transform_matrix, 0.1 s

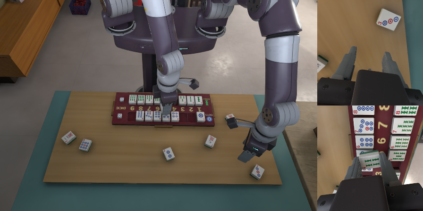R 389 0 90, 1 -1 -100, -98 -19 -1, 39. L 554 271 79, 5 0 -100, 87 -49 4, 54. Base. Camera 800 -38 710, -56 2 -83, -1 100 3
right matrix: 0.193 -0.981 0.015 0.389 -0.981 -0.193 -0.009 0.000 0.012 -0.013 -1.000 0.090; gripper: 0.039
left matrix: 0.485 0.873 0.050 0.554 0.874 -0.486 0.003 0.271 0.027 0.042 -0.999 0.079; gripper: 0.054
base: 0.000 0.000 0.000

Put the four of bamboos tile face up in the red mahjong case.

right matrix: 0.063 -0.998 0.003 0.344 -0.998 -0.063 -0.007 0.030 0.007 -0.003 -1.000 0.084; gripper: 0.029
left matrix: 0.590 0.804 0.078 0.593 0.806 -0.592 0.013 0.302 0.057 0.055 -0.997 0.073
